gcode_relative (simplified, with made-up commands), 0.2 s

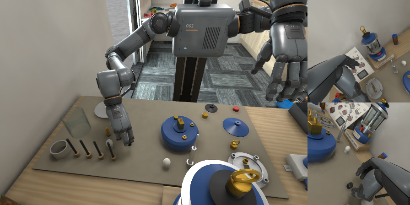R 603 -320 73, 0 0 -100, 90 44 1, 36, tips 17 20 124, 26 73 125, 6 73 125, -13 40 67. L 601 79 339, 0 0 -100, -100 0 0, 96, tips 17 13 122, 29 -106 123, 6 -107 125, -18 -107 121. Base. Camera 952 -176 562, -75 -7 -66, -8 100 -2

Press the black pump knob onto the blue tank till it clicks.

T1 G91 G1 X-0.3 Y0.5 Z-4.2 A0.0 B0.0 C0.0 S35.9
